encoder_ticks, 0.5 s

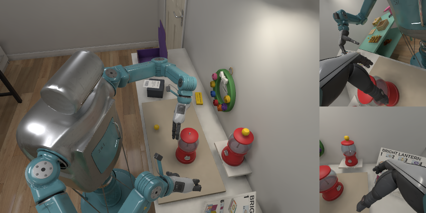R joints 70 40 -54 118 59 -75 80, 494 -65 268, -7 56 -83, 100 1 -8, 96, tips 15 -12 123, 21 106 124, 4 106 125. L joints 73 56 -54 114 104 -78 -33, 414 183 243, 1 0 -100, -6 100 0, 96, tips 15 11 123, 21 -103 125, 4 -104 126. Torso joints 328. Base. Camera 499 -402 1051, -19 64 -75, 96 29 0
2850,2500,1433,3390,2716,1190,2960,96,15,-12,123,21,106,124,4,106,125,2875,2689,1433,3341,3231,1159,1674,96,15,11,123,21,-103,125,4,-104,126,328,0,0,2048

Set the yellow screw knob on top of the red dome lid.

2615,2401,1413,3306,2545,1489,3018,96,15,-12,123,21,106,124,4,106,125,2722,2921,1412,3587,3219,1335,1650,96,15,11,124,21,-104,125,4,-104,126,328,0,0,2048
